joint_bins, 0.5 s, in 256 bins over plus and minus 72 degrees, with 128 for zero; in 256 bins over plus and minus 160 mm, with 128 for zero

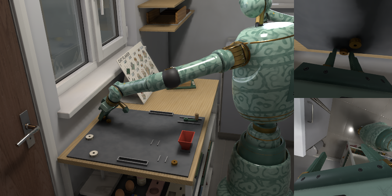R joints 116 101 -87 124 -132 134 -84, 324 -463 209, 1 0 -100, -86 50 0, 110. L joints 77 71 -86 53 111 -42 3, 566 678 26, 55 15 -82, -26 97 0, 38. Torso joints 262. Base. Camera -637 1408 772, 68 -59 -43, -67 -74 -5

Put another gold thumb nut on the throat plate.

128 128 128 128 128 128 128 255 128 128 128 127 129 128 127 1 128 128 128 128
